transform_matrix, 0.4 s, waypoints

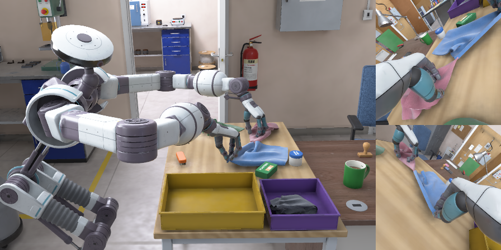R 753 -80 55, 14 3 -99, 96 24 14, 0, tips 20 44 154, 27 64 155, 7 60 153. L 905 238 24, 1 0 -100, -70 72 -1, 30, tips 21 -34 153, 30 -85 154, 6 -83 153. Base. Camera 621 -1490 757, -3 93 -37, 100 2 -3
right matrix: -0.242 0.961 0.137 0.753 0.970 0.240 0.033 -0.080 -0.001 0.141 -0.990 0.055; gripper: 0.000; thumb: 0.020 0.044 0.154; index: 0.027 0.064 0.155; middle: 0.007 0.060 0.153
left matrix: -0.715 -0.699 0.011 0.905 -0.699 0.715 0.000 0.238 -0.008 -0.008 -1.000 0.024; gripper: 0.030; thumb: 0.021 -0.034 0.153; index: 0.030 -0.085 0.154; middle: 0.006 -0.083 0.153
base: 0.000 0.000 0.000

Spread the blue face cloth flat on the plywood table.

right matrix: -0.244 0.962 0.123 0.753 0.970 0.242 0.028 -0.080 -0.003 0.126 -0.992 0.055; thumb: 0.025 0.075 0.141; index: 0.029 0.042 0.146; middle: 0.007 0.054 0.150
left matrix: -0.714 -0.700 0.002 0.905 -0.700 0.714 0.005 0.240 -0.005 0.002 -1.000 0.013; gripper: 0.031; thumb: 0.021 -0.033 0.153; index: 0.030 -0.086 0.154; middle: 0.006 -0.084 0.154
